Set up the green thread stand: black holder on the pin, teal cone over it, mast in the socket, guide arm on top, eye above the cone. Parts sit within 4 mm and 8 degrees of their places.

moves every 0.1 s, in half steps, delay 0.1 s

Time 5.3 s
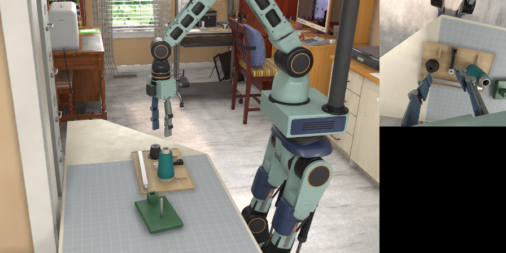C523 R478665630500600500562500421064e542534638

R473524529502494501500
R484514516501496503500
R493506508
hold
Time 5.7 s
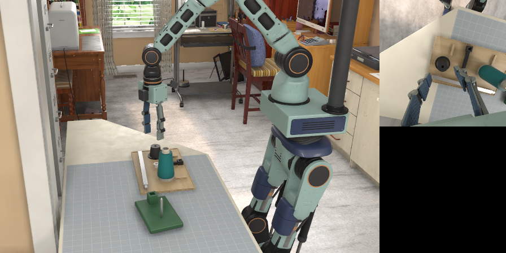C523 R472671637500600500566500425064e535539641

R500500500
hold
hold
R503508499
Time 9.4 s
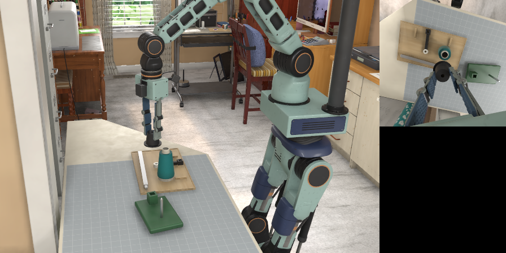C523 R475652591500600500566500425037e544537623

R501500389
R501508389
R501514391
R500522392
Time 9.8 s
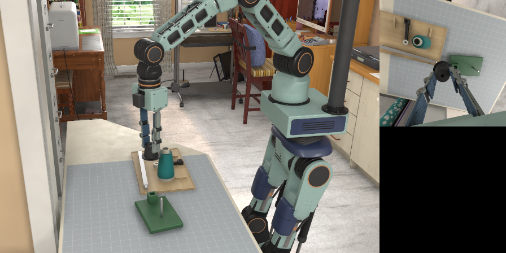C523 R475652567500600501566500425037e542545611

R500532399
R501538414
R501538435
R501530460
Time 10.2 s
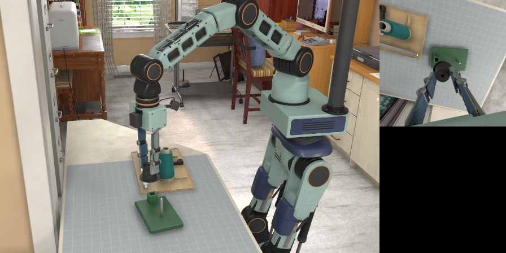C523 R476658545500600501566500425037e539559599

R501522477
R499510491
hold
hold
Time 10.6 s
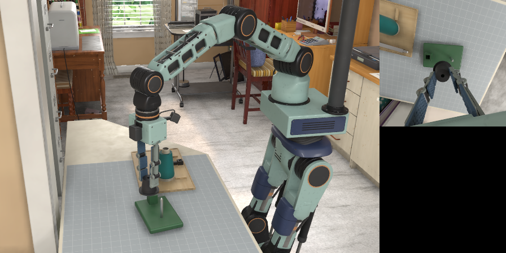C523 R476663539500600500566500425037e538564595

hold
hold
R517502493
R532504485
R540506482
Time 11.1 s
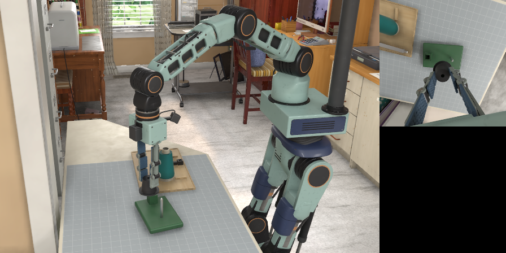C523 R478663538500600500566500425037e539563595

R537504483
R525504489
R515506494
R505514497
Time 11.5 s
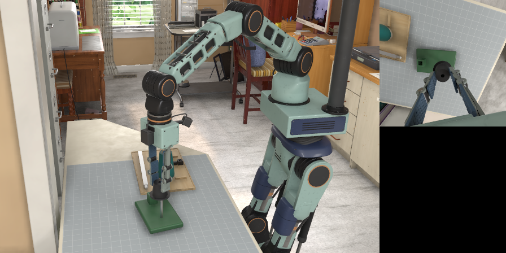C523 R484664535500600500566500425037e542561593

R503522499
R500532500
R500538500
R500546500
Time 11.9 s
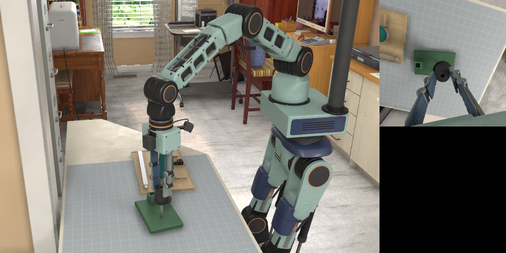C523 R485669535500600500566500425037e542563592

R500550500
R497546501
R498536499
R500524500
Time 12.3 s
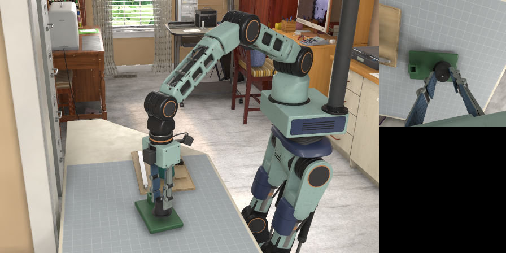C523 R485679535500600500566500425037e540568591

R500514500
hold
hold
R500500500500500500527
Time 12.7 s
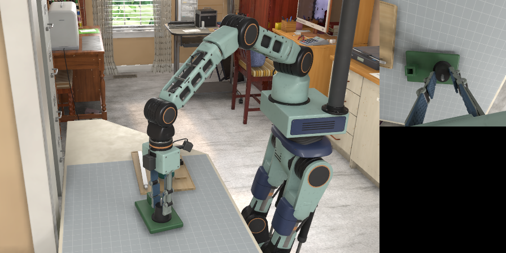C523 R485682535500600500566500425037e539570590

hold
hold
R500500500
hold
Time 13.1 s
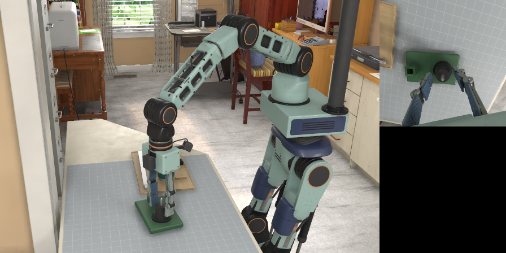C523 R485682535500600500566500425063e539570590

hold
R500498500
R499490502500498500500
R501480504
R501462511500496500500
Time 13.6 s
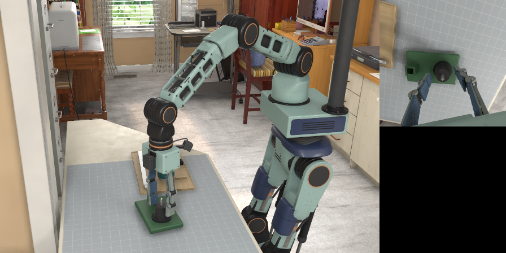C523 R485682535500600500566500425064e539569590

R500446519500492500500
R501434536500486500500
R501432553500482500506
R501440572500480500500
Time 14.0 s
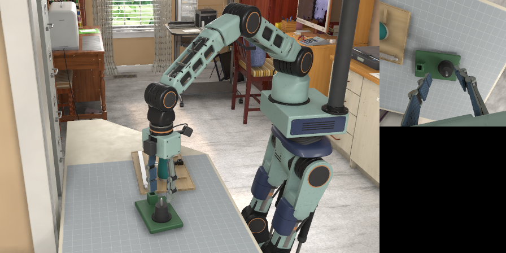C523 R485671539500600500571500429064e541560595

R501452587500478500500
R499466597501478498500
R499478603503478499500
R501488606503478499500
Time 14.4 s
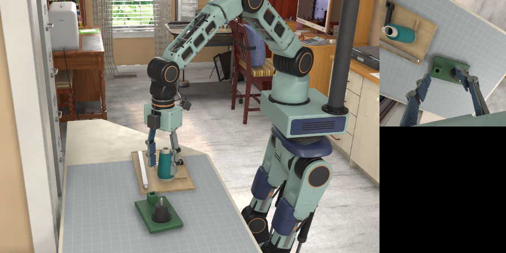C523 R485659560499600499582500443070e544543611

R500494608503478499500e510462552
R501498606501480498500
R500504601500480500500
R501506587502482501500
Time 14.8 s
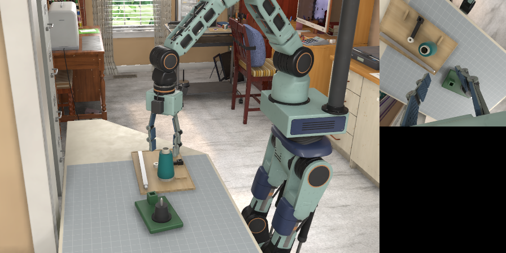C523 R485658580500600499590500456070e545537620

R499504571503486499500
R499504546503490499500
R499504527500494500500
R502502513
